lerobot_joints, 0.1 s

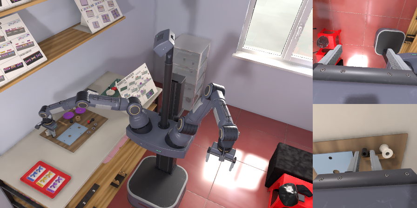R joints 50 59 -29 41 16 65 -63, 364 -729 40, 0 0 -100, -4 -100 0, 24. L joints 28 1 2 79 -18 91 -28, 342 463 407, 0 0 -100, 0 -100 0, 110. Torso joints 536. Base. Camera 1201 487 1441, -70 -32 -64, -44 90 4
{"right_j1.pos": 49.6, "right_j2.pos": 59.0, "right_j3.pos": -28.8, "right_j4.pos": 41.1, "right_j5.pos": 16.3, "right_j6.pos": 65.2, "right_j7.pos": -63.4, "right_grip.pos": 22, "left_j1.pos": 28.0, "left_j2.pos": 0.8, "left_j3.pos": 2.2, "left_j4.pos": 78.8, "left_j5.pos": -18.0, "left_j6.pos": 91.4, "left_j7.pos": -27.6, "left_grip.pos": 100, "t1.pos": 535.8, "forward.pos": 0.0, "left.pos": 0.0, "turn_left.pos": 0.0}

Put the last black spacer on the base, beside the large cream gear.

{"right_j1.pos": 50.2, "right_j2.pos": 60.3, "right_j3.pos": -28.2, "right_j4.pos": 40.7, "right_j5.pos": 16.7, "right_j6.pos": 64.3, "right_j7.pos": -63.7, "right_grip.pos": 21, "left_j1.pos": 28.0, "left_j2.pos": 0.8, "left_j3.pos": 2.2, "left_j4.pos": 78.8, "left_j5.pos": -18.0, "left_j6.pos": 91.3, "left_j7.pos": -27.6, "left_grip.pos": 100, "t1.pos": 535.9, "forward.pos": 0.0, "left.pos": 0.1, "turn_left.pos": 0.0}
